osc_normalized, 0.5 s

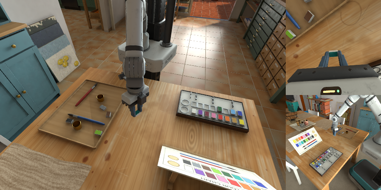R 527 287 71, 5 4 -100, -98 21 -4, 29. Camera 866 519 574, -62 -36 -70, -52 86 1

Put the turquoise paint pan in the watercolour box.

[-0.449, 0.605, 0.001, 0.031, -0.042, 0.189, 0.50]
